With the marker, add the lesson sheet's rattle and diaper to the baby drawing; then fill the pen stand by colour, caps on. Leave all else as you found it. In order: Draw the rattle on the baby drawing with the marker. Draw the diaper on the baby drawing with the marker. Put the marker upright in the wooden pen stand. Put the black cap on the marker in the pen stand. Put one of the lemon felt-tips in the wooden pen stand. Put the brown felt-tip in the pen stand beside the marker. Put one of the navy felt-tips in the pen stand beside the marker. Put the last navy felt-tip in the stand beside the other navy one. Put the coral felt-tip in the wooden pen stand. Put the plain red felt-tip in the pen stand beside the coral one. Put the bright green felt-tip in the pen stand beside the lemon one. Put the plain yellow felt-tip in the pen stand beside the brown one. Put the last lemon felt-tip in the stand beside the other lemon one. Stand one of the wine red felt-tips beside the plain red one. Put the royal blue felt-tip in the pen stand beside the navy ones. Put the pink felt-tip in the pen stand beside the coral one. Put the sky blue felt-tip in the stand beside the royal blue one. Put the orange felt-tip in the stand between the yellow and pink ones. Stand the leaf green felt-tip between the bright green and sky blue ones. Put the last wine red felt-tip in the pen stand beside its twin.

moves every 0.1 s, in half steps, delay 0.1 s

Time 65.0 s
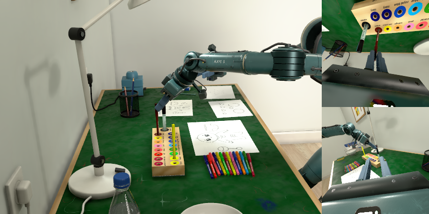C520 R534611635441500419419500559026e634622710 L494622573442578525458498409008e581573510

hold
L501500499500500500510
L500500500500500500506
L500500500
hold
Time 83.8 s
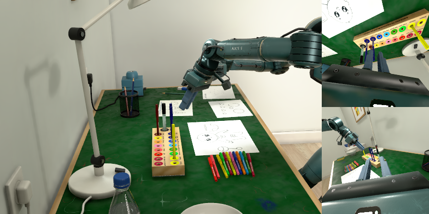C520 R534611635441500419419500559026e634622710 L517618559460591508441481422014e588560500

L534528487453530467500
L533532488453530467500
L533532491450532467500
L531532490450530467500
L533532491453530467500e479510574
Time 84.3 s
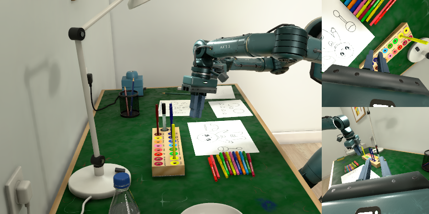C520 R534611635441500419419500559026e634622710 L526626555487595472415475453014e582561516

L533530491453530467500e485512572
L531530492451532469500e486520573
L529532492451530469500e489528573
L524540488454528469500
L520544484460526472500
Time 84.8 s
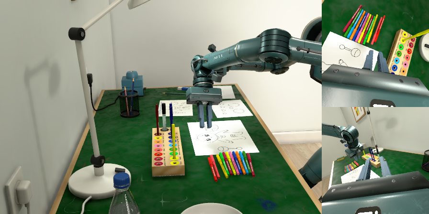C520 R534611635441500419419500559026e634622709 L534636552501573432401492490014e578567536

L512540483470520479500
L505530487481514488500
L502518493490506495500
hold
L500500500500500500500
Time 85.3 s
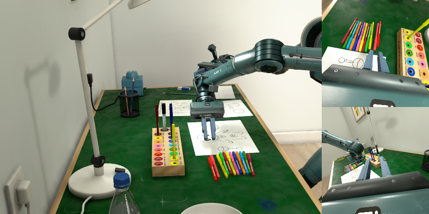C520 R534611635441500419419500559026e634622709 L535642550501564423400500499014e578574541

hold
L499500499
L499504493
L500510486
L501520475500498500500
L498528466
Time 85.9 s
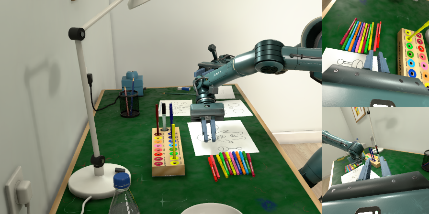C520 R534611635441500419419500559026e634622709 L535644546501564423400500498014e577575539

L498530463500498500500
L500528465500498500500
L501522472500498500500e500502486
L501516477
L499508487
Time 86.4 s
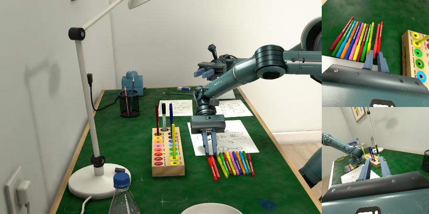C520 R534611635441500419419500559026e634622709 L535650539502564423400500497014e577577534

L500506492
hold
hold
hold
L500500500500500500486
hold
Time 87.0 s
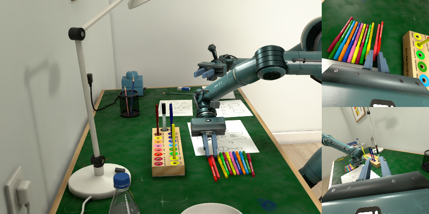C520 R534611635441500419419500559026e634622709 L535651538502564423400500497009e577577534

hold
hold
L500494500
L499486501
L491468505507496504500
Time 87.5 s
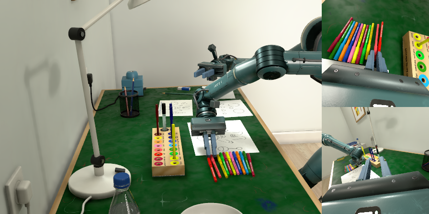C520 R534611635441500419419500559026e634622709 L535650538502564423400500497008e577576533

L481450512515490510500
L468438522528482518500
L455432528540474525500
L450428528546468531500
L451430524547468533500e514458459
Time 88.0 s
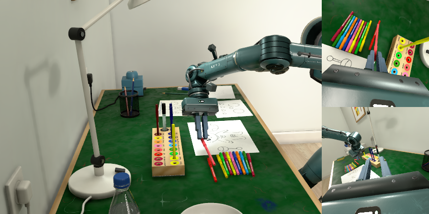C520 R534611635441500419419500559026e634622709 L525631544500586449405483472008e579567526

L456432520550468533500e517458451
L460432516550468533500
L466438510550468533500
L470442506548468534500
L477444502548468534500
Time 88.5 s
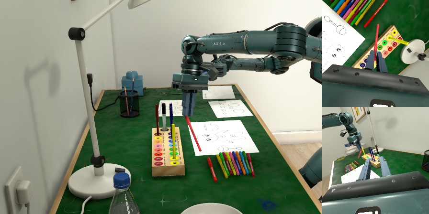C520 R534611635441500419419500559026e634622710 L516616547482597486423477440008e584559510

L483450499550468533500
L478460494549470531500e538500423
L465472486547470530500e535508435
L450488479543472528500
L432504468537476525500
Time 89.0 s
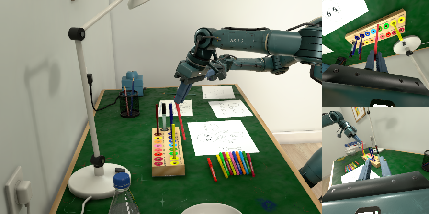C520 R534611635441500419419500559026e634622710 L506607544451585520452493413008e593560491

L432510465528482521500
L451510474518488513500
L474506486510494507500
L489504494504498504500
hold
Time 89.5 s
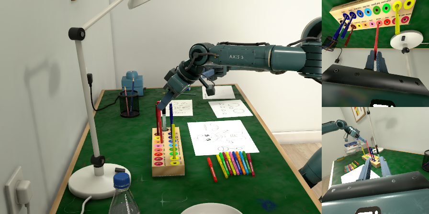C520 R534611635441500419419500559026e634622710 L496608539442577526459500409008e593566489

hold
hold
L498512504494500500500
L498522507493500501500
L496526507493500501500
L494522505
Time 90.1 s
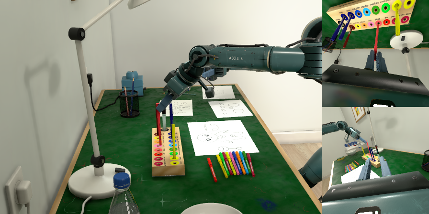C520 R534611635441500419419500559026e634622710 L496612540442578523459496409008e592567490

L491518505500500500500
L487516504
L493514501
L500516500e499500501
L504518499
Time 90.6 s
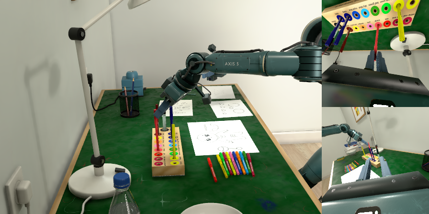C520 R534611635441500419419500559026e634622710 L494617541442578523459496409008e590569491

L503522500
L503526500
L500522500
L501514499
hold
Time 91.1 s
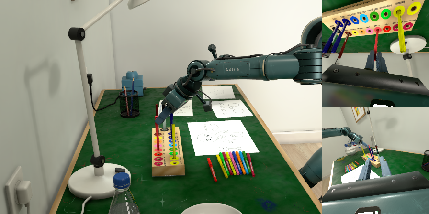C520 R534611635441500419419500559026e634622709 L494622541442578523459496409008e590571491

hold
L500500500
L500500500500500500510
L500500500500500500506
hold
